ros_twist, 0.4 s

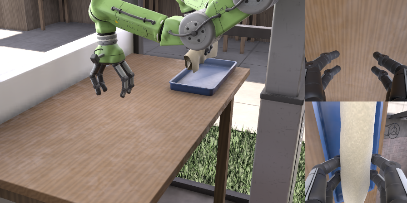R 300 -430 932, -34 -1 -94, -94 -2 34, 27, tips 19 -21 147, 18 22 147, -18 20 147, -18 -20 147. L 377 184 955, -9 0 -100, 100 0 -9, 70, tips 18 43 147, 18 -43 147, -18 -43 147, -18 43 147. Base. Camera -241 1179 1406, 40 -83 -39, -90 -44 0

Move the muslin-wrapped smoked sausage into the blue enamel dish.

right_twist: {linear: {x: -0.001, y: -0.001, z: -0.110}, angular: {x: -0.01, y: -0.07, z: 0.00}}
right_gripper: {position: 0.012}
right_thumb: {thumb_x: 0.000, thumb_y: 0.000, thumb_z: 0.000}
right_index: {index_x: 0.000, index_y: 0.000, index_z: 0.000}
right_middle: {middle_x: 0.000, middle_y: 0.000, middle_z: 0.000}
right_ring: {ring_x: 0.000, ring_y: 0.000, ring_z: 0.000}
left_twist: {linear: {x: -0.001, y: 0.001, z: 0.000}, angular: {x: 0.00, y: 0.00, z: 0.00}}
left_gripper: {position: 0.070}
left_thumb: {thumb_x: 0.000, thumb_y: 0.000, thumb_z: 0.000}
left_index: {index_x: 0.000, index_y: 0.000, index_z: 0.000}
left_middle: {middle_x: 0.000, middle_y: 0.000, middle_z: 0.000}
left_ring: {ring_x: 0.000, ring_y: 0.000, ring_z: 0.000}
cmd_vel: {linear: {x: 0.000, y: 0.000}, angular: {z: 0.000}}
